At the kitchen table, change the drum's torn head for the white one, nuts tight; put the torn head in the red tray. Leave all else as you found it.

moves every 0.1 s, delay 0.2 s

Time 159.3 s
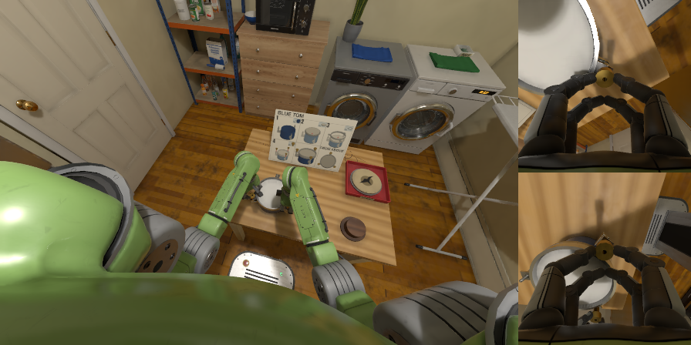C559 R531690323501600500466500406021t519482647i518519647m482508643r482493643e548628248 L490690338500600501408500460020t519518646i518482646m482494642r482506642e459625267

R506499505501557500500t500510497i500488496m500498499r500502499 L508499498500556500500
R507499503500556500500t500511496i500486495m500496498r500504498 L508499497500556500500
R508500502500556500500 L507499495500556500500
R508500500500557500500m500497499r500503499 L506499493501556500500
R508499498500557499500t500510496i500487495r500502499 L505500492500556500500
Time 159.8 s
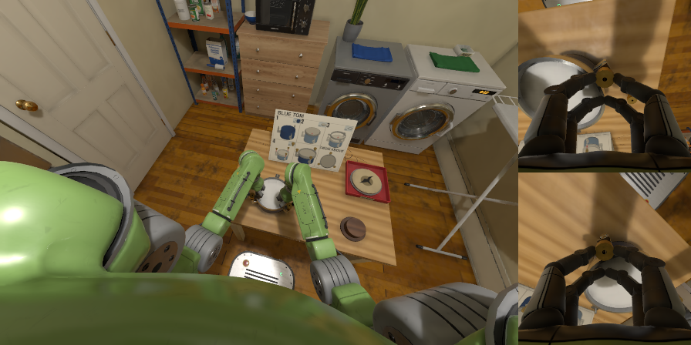C559 R534690325500600499402500482020t518482647i518519647m482507643r482493643e548631250 L494690337501600500418500558020t519518646i518482646m482494642r482506642e459628268

R508499497500557499500 L504500491500556500500
R507500495500557500500e502503495 L502499491500556500500
R506499494501556500500 L500499490500556500500
R505499492500556500500t500511496i500486495m500497499r500504499 L498500491500556500500
R504499492500555500500t500512495i500485494m500496498r500505498 L497500491500554501500
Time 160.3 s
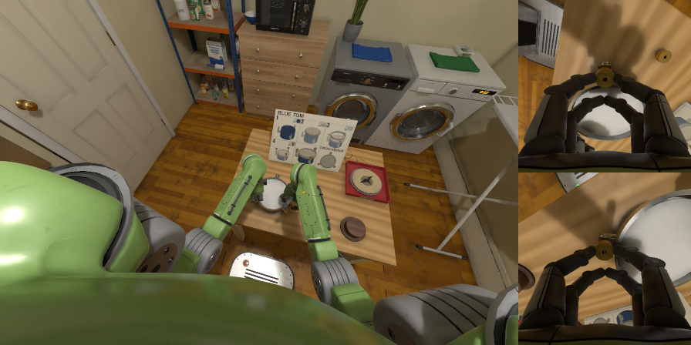C559 R538690324500600500435500576021t518482647i518519646m482507643r482493643e549633248 L496690333501600500508500600020t519518647i518482646m482494642r482506642e459631266

R502500493500548500500t500512496i500484494 L496500493500547501500
R501499494500537499500r500504498 L496500495500537500500
R500499496500521499500i500485495e500500499 L497499497500521500500e499506498
hold
Rt501510496i500486495m500498499r500502499
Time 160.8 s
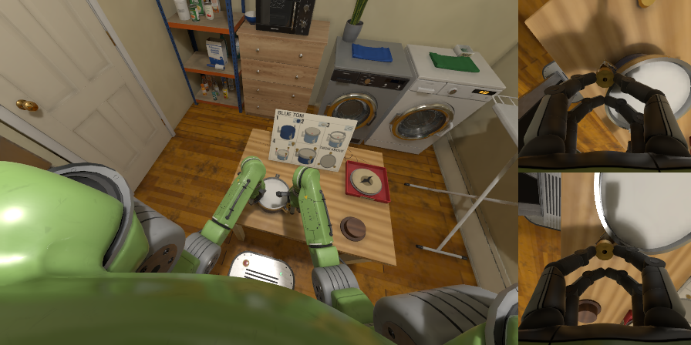C559 R539690321500600500504500600020t518482647i518519646m482507643r482494643e549635245 L495690331500600500573500568020t519518647i518482646m482494642r482506642e458633264

Ri500487496
Rt500507498i500490497m500499500r500501500 Lt500489496i501515494m500505498r500495498
R500499499500499500500t500503499i500497499m500499500r500501500 L500499499500499500500t500496499i500505499m500502500r500498500
R500499500500497500500t499500500i500501500m500501500r500499500 L500499500500497500500t500501500i500499500m500499500r500501500
R500500500500493500500t500499500i500501500 L500500500500493500500t500501500i500499500m500499500r500501500
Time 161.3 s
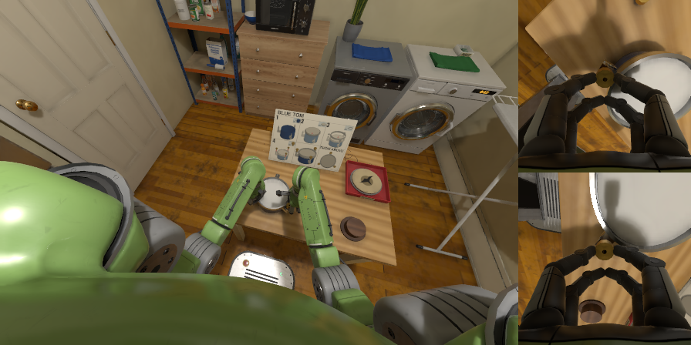C559 R539689321500600500504500600021t518481647i518519647m482507643r482493643e549635245 L495689331500600500573500568021t519519647i518481646m482493642r482506643e457633264

R500500501500487500500t500498500i500501500m500502500r500498500 L501500501500487500500t500502500i500498500m500498500r500502500
R499500503500476500500t500498500i500502500m500503500r500497500 L502500502500475500500t500502500i500498500m500498500r500502500
R498500505501464501500t500495500i500506500m500508501r500492501 L503499504500464500500t500505500i500495500m500492501r500508501
R497499506501453501500t500495499i500507499m500512502r500487502 L503499506500454500500m500488503r500513503
R496499506501446500500i500504500m500512503r500487503 L502499507501447500500t500502500m500488503r500513503
